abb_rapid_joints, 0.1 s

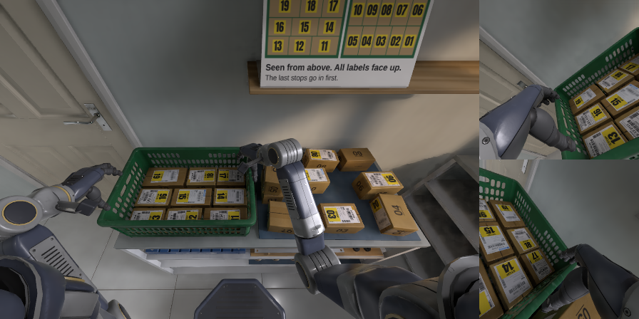R joints -9 25 -10 100 13 -82 -6, 515 -27 221, 6 8 -100, 87 49 9, 95, tips 15 -8 124, 21 102 125, 4 102 126, -13 103 122, -28 99 105. L joints 91 18 -42 125 45 -91 -24, 386 386 279, 25 0 -97, -97 -1 -25, 92, tips 15 6 124, 21 -100 125, 4 -100 125, -12 -101 121, -28 -99 105. Torso joints 652. Base. Head 0 50. Camera 110 1 749, 64 0 -77, 0 -100 0
T_ROB_R: MoveAbsJ [-8.9,24.8,-9.6,99.6,12.6,-82.3,-6.3], vmax, fine, tool0;
T_ROB_R: g_MoveTo 95.3;
T_ROB_R: Set_thumb [15.3,-8.1,124.3];
T_ROB_R: Set_index [21.1,102.4,125.4];
T_ROB_R: Set_middle [4.1,102.0,125.6];
T_ROB_R: Set_ring [-12.8,102.6,121.5];
T_ROB_R: Set_little [-27.7,99.4,105.0];
T_ROB_L: MoveAbsJ [90.6,17.6,-42.2,124.5,44.9,-91.2,-24.3], vmax, fine, tool0;
T_ROB_L: g_MoveTo 91.7;
T_ROB_L: Set_thumb [15.2,6.5,124.3];
T_ROB_L: Set_index [20.8,-100.2,125.5];
T_ROB_L: Set_middle [3.8,-100.4,125.5];
T_ROB_L: Set_ring [-12.5,-100.7,121.4];
T_ROB_L: Set_little [-27.8,-98.5,105.4];
Set_torso [652.2];
Set_base [0.0,0.0,0.0];
Set_head [0.0,49.9];

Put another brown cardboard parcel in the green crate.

T_ROB_R: MoveAbsJ [-2.6,25.9,-8.2,96.8,24.1,-82.4,-20.6], vmax, fine, tool0;
T_ROB_R: g_MoveTo 95.2;
T_ROB_R: Set_thumb [15.4,-8.3,124.6];
T_ROB_R: Set_index [21.1,102.3,125.6];
T_ROB_R: Set_middle [4.1,102.2,125.6];
T_ROB_R: Set_ring [-12.8,102.8,121.5];
T_ROB_R: Set_little [-28.2,101.3,103.9];
T_ROB_L: g_MoveTo 91.5;
T_ROB_L: Set_thumb [15.1,6.5,124.3];
T_ROB_L: Set_index [20.7,-99.6,125.3];
T_ROB_L: Set_middle [3.9,-100.0,125.5];
T_ROB_L: Set_ring [-12.4,-101.4,121.4];
T_ROB_L: Set_little [-28.1,-99.7,104.9];
Set_base [0.0,0.1,0.0];
